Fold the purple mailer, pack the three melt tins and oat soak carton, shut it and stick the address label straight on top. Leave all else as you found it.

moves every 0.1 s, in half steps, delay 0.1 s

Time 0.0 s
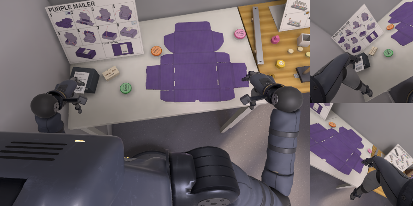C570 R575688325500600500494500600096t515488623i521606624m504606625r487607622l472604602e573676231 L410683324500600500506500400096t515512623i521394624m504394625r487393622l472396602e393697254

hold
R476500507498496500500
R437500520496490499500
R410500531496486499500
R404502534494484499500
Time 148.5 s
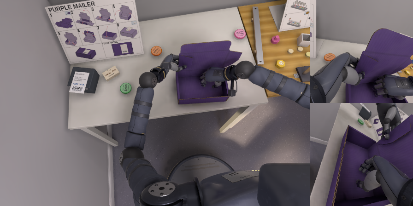C570 R548735355499600501407499536029t512526624i521569625m505570625r487570621l472573609e637678305 L517707369582557509511500401002t514457621i521441624m504439624r487439622l473438609e462699265

Rt506498501m499500500 L499504506498516500500t500499500i499500500m500499500r500499500l500499500
Rt506497501 L495504503500528500500t500501500i500499500l500497500
Rt507497501 L491504502500532500500t500502500i500498500m500497500r500497500l500496500
Rt507496501 L485504503500532500500t500499500i500501500m500499500r500499500l500499500
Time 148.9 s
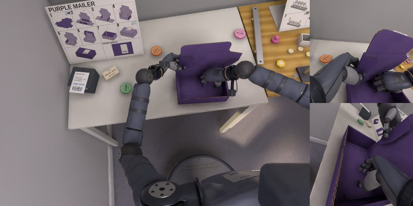C570 R548735355499600501407499536029t513526624i521570626m504570625r487570621l473573609e637678305 L517707368582557497497499400006t514459622i521438625m504438624r487438622l473437609e460697269

Ri500502500 L481504502500530500500t500499499i500500499m500499500r500498500l500498500
L475504503498530500500t500511500i500493499m500491500r500490500l500490500
Rt507495502 L469504502498532500500t500526501i499482499m500484500r500483500l499483500
L467502502500532500500t501539500i499473499m500478500r500477500l498477500
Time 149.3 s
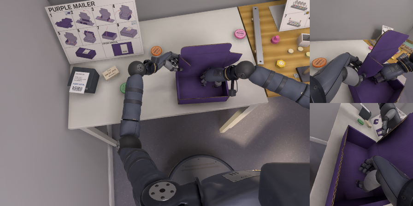C570 R549735356499600501407499536030t513526624i521570625m504570625r487570621l473573609e637678305 L512707367579557475471499404029t514471623i521428625m504428624r487428622l473426610e460690278

L469502502500532500500t501526501i500480500m500482501l500483499
R505516497t507490501i500505500m500503500r500504500l499504500 L469502500501526506500t500502501i500501501m500499501r500499500l501499499
R505490495498502502500t507489501i500506500 L464500495505510513500t500498501i500502501m500498501r500498500l501499500
R508464491498508502500t507486501i500508500m500504500r500505500l499506500 L460498488510498520500t500496501i500507501m500505500r500505500l500503500
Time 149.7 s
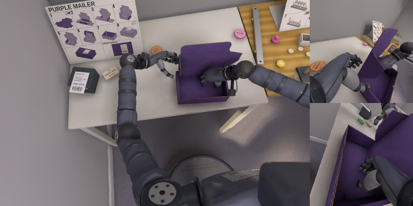C570 R549735355500600500407500536033t516524624i521572625m504572625r487572621l473575609e637678305 L505707366572559463455499411064t515493624i521413625m504415625r487415622l473414610e460685284

R509438485497520504500t501493500i500503500 L459496480509492524500t500497500i500504500m500503500l500503500
R515430478495530505500t496497500i500504500m500506500r500506500l500505500 L464494475509492524500t500490500i500511500m500512500r500511500l500510500
R523436476493534505500t495500499i500502500 L471498472510492522500t500490500i500511500m500511500r500510500
R538446483493534507500t496499499i500502500m500505500r500504500l500503500 L482502466506494522500t500489500i500510500m500506500r500505500
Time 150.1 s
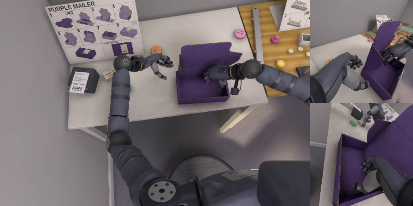C570 R552721351497600497416499554050t517514625i521579625m504578625r487579621l472581609e645675303 L496707361561574473461498408045t515484625i521424626m504425626r487424622l473422610e450685275

R558460495490530508500i500501500 L497504455502496521500t500497500m500505500r500505500l499505499
R577470503487528512500 L509506443502496521500t500497500i500503500r500504500l500503500
R591474506485528513500 L515506436500496520500t500499499i500502499m500501499l500505500
R596474507485526515500 L517506434500496522500t501492498i500505499m500502499
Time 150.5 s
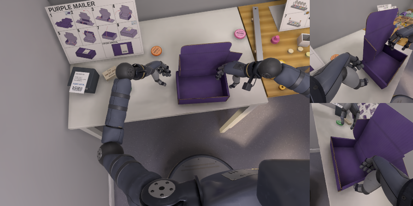C570 R567714351487599490430498571053t515513624i521580625m504581625r487580621l472583609e658671295 L496708350549584476464494407035t515479625i521430625m504429625r487429622l473425610e443686265

R596476509487526516500 L519506434500496522500t500498500i500501500m500501500
R596476511487528516500 L520506433498498520500t500494499i500503500m500503500
R594476511485528513500 L520506433498498520500t500491498i500505499m500504499
R576482515487524514500t500499500i500501500m500501500r500502500l500502500 L529506445496504520500t500501500i500498500m500499500
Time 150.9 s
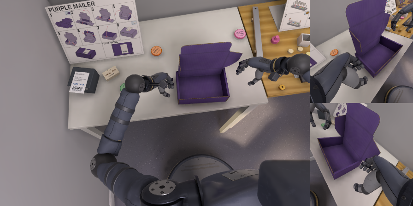C570 R585709353475596485444498583053t515513624i521580625m504581625r487580621l472583609e668666287 L500710338537590476468489406027t515474624i521433625m504431625r487429622l473427609e439686258

R537492528491516516500 L550506473495514517500
R506502542492512519500i500502500m500502500r500502500l500502500 L568504495493524517500
R493506547492510519500t500499500 L576504505491528515500m500499500
R493504547492510519500 L576502505491528515500
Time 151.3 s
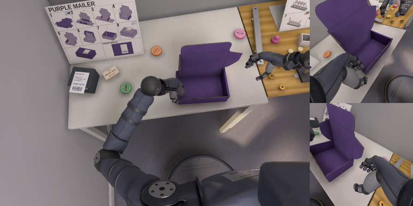C570 R591707360459589481455498589055t515512624i521582625m503582625r487582621l472585609e671665284 L513711332520593468457479412031t515476624i521430625m504430625r487429622l473427609e445687267

R493500544493510517500e480512520 L575502501493528515500
R492500539493512517500 L572500498493528513500
R492502541492512519500 L565502501493526513500
R493504544494510519500 L558506505494526511500
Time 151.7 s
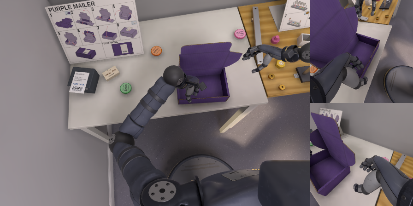C570 R589707369446582480463498593056t515511624i521582625m503583625r487583621l472585609e666668289 L527711332503592460443469424031t515476624i521430625m504430625r487429622l473427609e457686281

R493504544494510519500 L548510514494526511500
R494504542493512517500 L539514520492528509500
R492502541493512517500 L532518525490532508500
R490502541495510517500 L523524529491530506500
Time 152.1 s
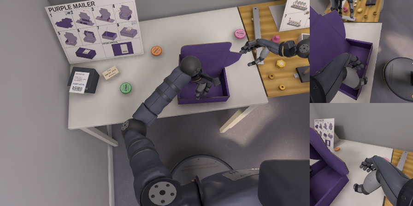C570 R587707379434573480470499596056t515511624i521582625m503583625r487583621l472585609e660672293 L536714336487589455431460440031t515476624i521430625m504430625r487429622l473427609e468682291

R487504536495508517500 L516532532495522505500
R482504527495508515500 L508546530497514504500
R474504517496508511500 L502560523
R465506509496506509500m501499500l500499500 L499564514
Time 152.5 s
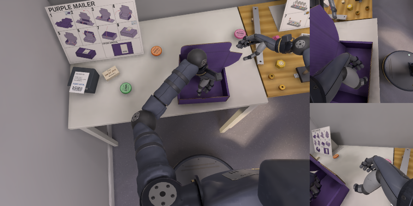C570 R583708385425564482476500597056t515511624i521582625m503583625r487583621l472585609e653676296 L538724342479586454425456450031t515476624i521430625m504430625r487429622l473427609e476681295

R460506504498506510500 L498556508
R459506502498504508500 L499542504
R459504500498504508500 L500534502
R465502489499496506500 L500526502
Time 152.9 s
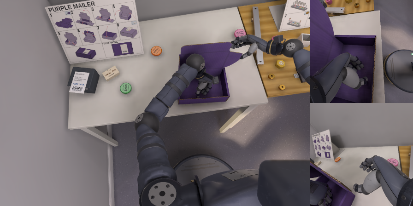C570 R574708386421558483479500598056t515511624i521582625m504582625r487583621l472584609e649679297 L538733344480587455425457450030t515476624i521430625m505432624r488433621l473427609e478683294

R474504466499480504500 L496522499
R480502457500468500500e497500504 Lm499495503r500493502
R481502462500464500500e491494513 Li501498501m499493504r500491502
R478500469500464500500t501499501i500499500r500499500 Lm499492504r500489503
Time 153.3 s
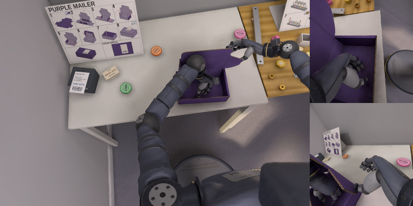C570 R570709377425558468461499592051t514516624i521582625m504582625r487583621l472584609e647679298 L538733344480588456425458449027t515476624i521432625m505436623r488436620l473427609e478683294

R471500472498462500500 Lm499490504r499488503
R467498473498468500500t502499501r500497500l500497500 Li500496501m498489504r499486503
R466496475500480500500t503497500i500497500m500497500 Lm498488504r499485503
R467496479500494500500t503506500i500493500m500493500r500493500l500493500 Li500496500m498487504r499484503
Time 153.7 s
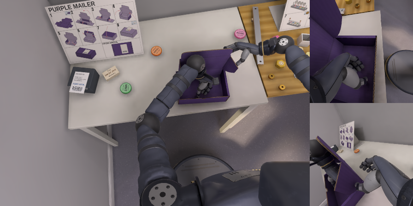C570 R564708371433558453442499581049t512517624i521581625m504581625r487580621l473582609e642678302 L538733344480588456425458449028t515476624i521432625m504435624r488435620l473427609e478683294

R469498484498510500500t503511500i500488500m500488500r500488500l500488500 Li500496500m498486504r499484503
R471500490498524500500t503504500i500495500m500495500r500495500l500495500 Lr499483503
R476502495498532500500t503497500i500495500m500495500r500495500l500495500 Li500497501m498485505
R482500500500536500500i500495500m500495500r500495500l500495500 Lm498485505r499482503
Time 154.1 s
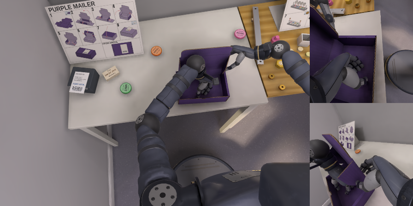C570 R559707368428558461453500588036t513521624i521572625m504572625r487572621l473573609e646680298 L538733344480588457425458449030t515476624i521430625m504434624r488433620l473427609e478683294

R485502505500536502500r500495500l500495500 Lm498484505
R487502505500532502500i500495500m500495500r500495500l500495500 L494522499m498484504r498482503
R488502508500530502500i500501500m499495500r500495500l500495500 Lm498483504
R492502509500530500500m499495500r500495500l500495500 Lr498482504
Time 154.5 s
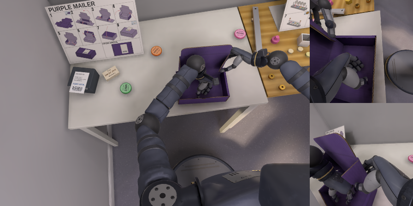C570 R556707369421558480475500597034t513517624i521567626m504565625r487565621l473567609e651680294 L538733343480588457425458449030t515476624i521429626m504433625r488432620l473427609e478683294

R492502509498528500500m500495500r500495500l500495500 Li500499500m498482504r498481504
R492502509500526502500m500495500r500495500l500495500
R492502511500526502500t502505500i500497500m500499500r500498500l500498500 Lm499482504r498480503
R494502511500522502500t502517497i500491498m500497498e492520488 Li500501500m499482504
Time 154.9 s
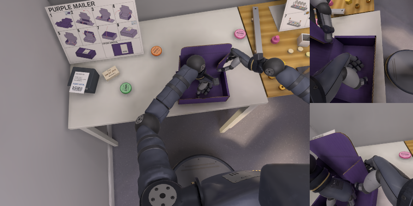C570 R555707370418558495494500600032t514518624i521568626m504560626r487560622l473561609e652682291 L538732343480588457425458449031t515476624i521428626m504432625r488431621l473427609e478683294

Rt503528493i499486496m501495497e495510495 Li500502500m499481504
Rt503530491i499486495m501493497r501496499 Lr498479503
Rt502516496i500492498m500491497r501494498
Rt500504500i500493499m500490497r500497499l500496500 Lm499481504r498479503
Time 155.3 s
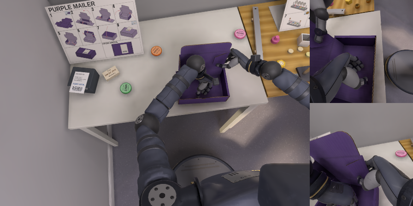C570 R555707371418557499499500600004t516539620i520557623m504558624r488558621l473561609e651684290 L538732343480588457425458449031t515476624i521430626m504432625r488431621l473427609e478683294

Rt500506499i500491498m500489497l500495500 Lm499480504r498478503
Rt501510497i500491497m501489496r500498499
Rt501514495i500492497
R499504504498498500500t501512496i500494498m501494497 Lr497478503
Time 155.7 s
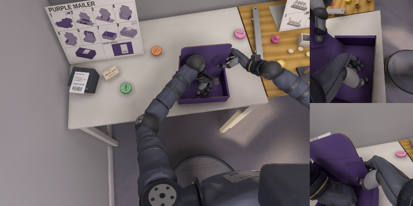C570 R555707371418557499499500600004t515536622i521554623m504555625r487557621l473557609e651683290 L538732343480588457425458449031t515476624i521430626m504431625r488431621l473427609e478683294

R503504505498486500500t500503499i499499499m500498499r500500501l500501500 Lm499480503
R507504507498474500500t500499500i499501500m499501500r500501500 Lr497477503
R512504511498468498500t500498500i500502500m499502500r500502500l500503500 Lm499480503
R518504512498466498500t500501500i500499500m500499500r500501500l500501500 Lm499480503
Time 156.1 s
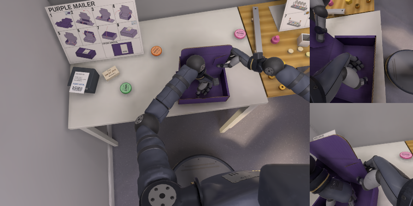C570 R556707370420558486483500598009t515534622i520557624m504557625r488558621l473558609e653677295 L538732343480588457425458449031t515476624i521430626m504430625r488430622l473427609e478683294

R523504509498468500500t500500499i500499499m500500499r500502500l500501500
R525502507498470502500t500495500i500506500m500508499r500509500l500507500 Lr496477502
R529504508498468500500t500482501i500516500m500518499r500519500l498519500
R533504507500466500500t500490502i500509501m500511500r500507501l500508500 Lm499482503
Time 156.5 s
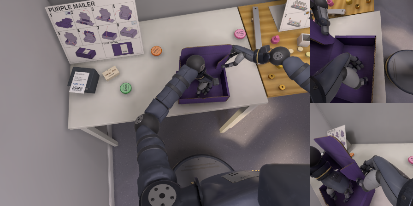C570 R560707370424558469463501593018t515529623i521562624m504562625r487563621l473563609e651677297 L538732344480588457425458448032t515476624i521430626m504429625r488430622l473427609e478683294

R536504505503468496500t500487501i500512500m500511500r500509501l501511500 Lm499483503
R540502504504476493500t500486501i500514501m500513501r500513500l501515500
R545500501507490485500t500487500i500515500m500515500r500513500
R550502496513502478500t500492500r500512500e548470485 Lm500484504
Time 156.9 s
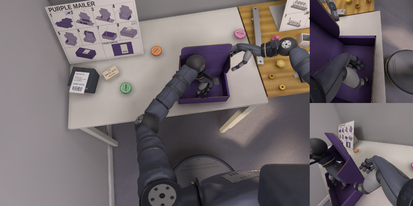C570 R570706369435563457445501584059t515509625i521583625m504583625r487582622l472586610e650674300 L538732344480588457425458449032t515476624i521430626m504429625r487430622l473427609e478683294

R555502493516508473500i500504500l500504499
R552500494515508475500r500503500
R531502500509506485500 Lm500484504
R509504504 Lm500485503
